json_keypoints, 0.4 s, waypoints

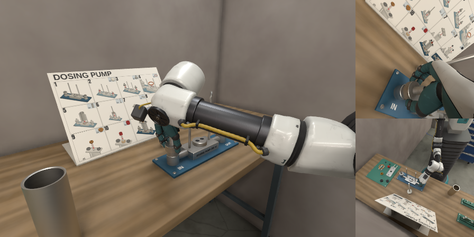R 515 -304 886, -12 -21 -97, 88 -48 0, 36, tips 14 20 124, 24 70 125, 5 72 125, -9 40 59, -21 40 53. Base. Camera 282 106 1133, 43 -84 -33, -89 -46 -1
{"arm": {"points": [529.7, -278.0, 1002.7, 490.7, -290.1, 886.4, 539.9, -317.0, 886.2], "thumb": [13.5, 19.8, 123.9], "index": [24.5, 70.0, 125.1], "middle": [5.1, 71.6, 124.7], "ring": [-9.4, 40.2, 58.7], "little": [-20.9, 39.7, 53.3]}, "base": [0.0, 0.0, 0.000]}

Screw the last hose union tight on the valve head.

{"arm": {"points": [545.7, -298.7, 1001.7, 512.7, -284.6, 885.4, 520.9, -324.7, 885.4], "thumb": [18.3, 52.5, 113.8], "index": [21.9, 53.1, 120.3], "middle": [5.1, 55.1, 118.7], "ring": [-9.9, 40.8, 57.1], "little": [-21.0, 40.8, 52.0]}, "base": [-0.1, -0.1, 0.000]}
